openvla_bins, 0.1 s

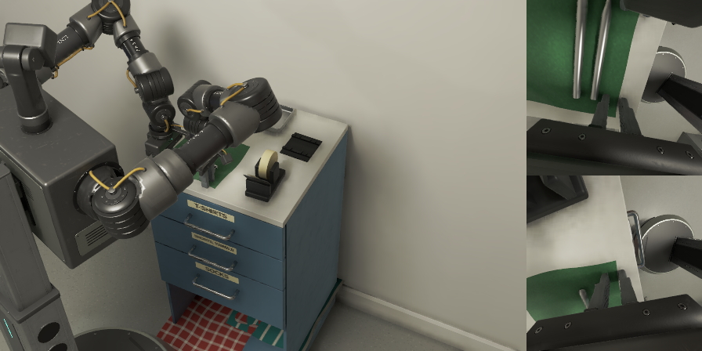R -154 14 2061, 2 72 70, -49 62 -62, 18. L -271 -28 2109, 2 72 70, -49 61 -62, 19. Base. Camera 1441, -2 -72 -69

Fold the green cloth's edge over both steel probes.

128 128 128 128 128 128 34 128 128 128 128 128 127 37 128 128 128
